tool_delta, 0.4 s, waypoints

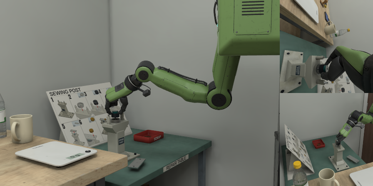R -106 282 1437, -11 83 55, -99 -2 -17, 17, tips 15 23 124, 15 65 126, 7 45 63, -10 43 55. Base. Camera 1265, 0 14 99, 100 2 0

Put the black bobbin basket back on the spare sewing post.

R508499512499500499485t501512497i502489497m500500500r500500500
